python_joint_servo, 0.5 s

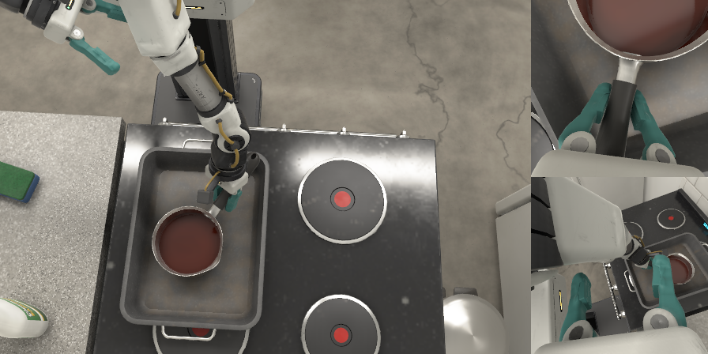R joints -18 -13 -5 133 -114 -54 -110, 348 36 1343, 16 81 -56, 99 -15 7, 72. L joints -30 59 -31 116 -52 -29 -146, 477 167 977, 43 -8 -90, -58 -79 -20, 17. Torso joints 859. Camera 726 260 1956, -30 -1 -96, -6 100 0
right.servo_j([-0.320, -0.223, -0.089, 2.321, -1.982, -0.941, -1.913])
right.gripper.move(0.072)
left.servo_j([-0.521, 1.023, -0.539, 2.026, -0.912, -0.504, -2.545])
left.gripper.move(0.017)
torso.move(0.859)

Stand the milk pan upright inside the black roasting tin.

right.servo_j([-0.320, -0.220, -0.090, 2.317, -1.982, -0.942, -1.912])
left.servo_j([-0.520, 1.030, -0.539, 2.025, -0.900, -0.516, -2.553])
left.gripper.move(0.052)
